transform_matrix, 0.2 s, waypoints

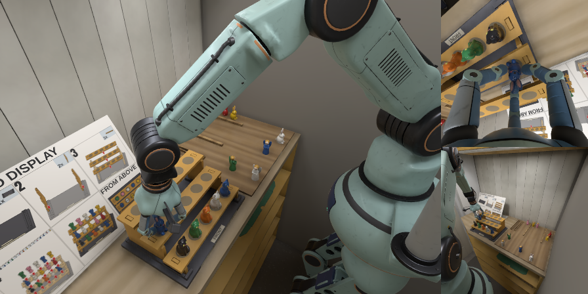R 431 395 127, 15 1 -99, 84 52 13, 29, tips 0 -22 146, 19 11 146, -19 11 146. Base. Camera 118 630 643, 40 -67 -62, -86 -51 0
matrix: -0.516 0.843 0.153 0.431 0.853 0.522 0.005 0.395 -0.075 0.133 -0.988 0.127; gripper: 0.029; thumb: 0.000 -0.022 0.146; index: 0.019 0.011 0.146; middle: -0.019 0.011 0.146
base: 0.000 0.000 0.000

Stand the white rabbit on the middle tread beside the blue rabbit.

matrix: -0.516 0.843 0.153 0.429 0.853 0.522 0.006 0.394 -0.075 0.134 -0.988 0.139; index: 0.020 0.011 0.146
